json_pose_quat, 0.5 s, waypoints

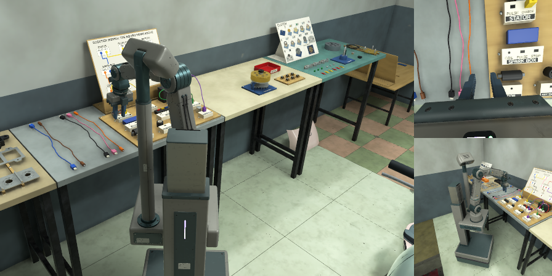R 362 333 975, 9 12 -99, 67 -74 -3, 30. Base. Camera -1247 -33 1808, 86 -2 -50, 0 -100 4
{"arm": {"position": [0.362, 0.333, 0.975], "rotation": [0.039, -0.930, -0.360, -0.065], "gripper": 0.030}, "base": [0.000, 0.000, 0.000]}

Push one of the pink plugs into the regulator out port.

{"arm": {"position": [0.250, 0.349, 0.937], "rotation": [-0.096, -0.884, -0.347, 0.298]}}
